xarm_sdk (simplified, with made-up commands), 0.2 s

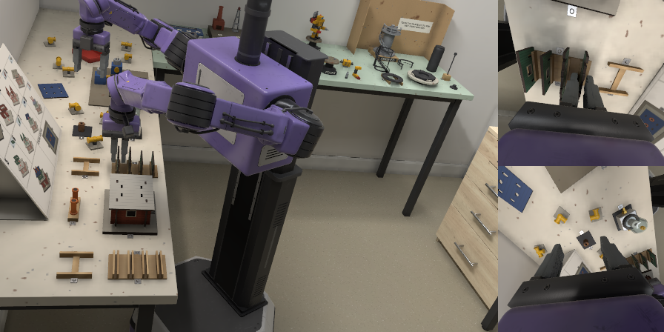R 274 -430 176, 0 1 -100, -68 74 1, 70. L 319 -148 46, 0 0 -100, 88 -47 0, 15. Base. Camera 948 954 863, -61 -59 -53, -76 62 19
right.set_servo_cartesian([273.7, -430.1, 176.0, 179.6, 0.4, -137.5])
right.set_gripper_position(633)
left.set_servo_cartesian([319.1, -148.0, 45.9, 179.8, -0.1, 62.2])
left.set_gripper_position(138)
base.move(0.0, 0.0, 0.0)

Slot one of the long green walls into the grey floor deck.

right.set_servo_cartesian([270.5, -437.8, 176.7, 179.9, 0.0, -138.0])
left.set_servo_cartesian([319.6, -147.5, 45.7, 179.8, -0.1, 62.2])
